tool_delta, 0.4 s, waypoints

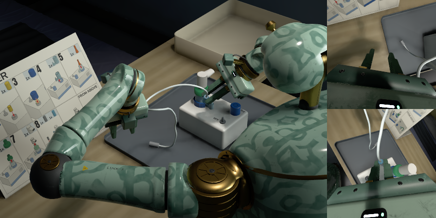R 102 891 1220, -73 68 3, -40 -47 79, 13. L -129 908 1100, -12 94 31, 93 0 36, 40. Base. Camera 1053, -2 61 79, 100 2 0

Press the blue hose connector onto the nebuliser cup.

R471506478497498534488 L500500500
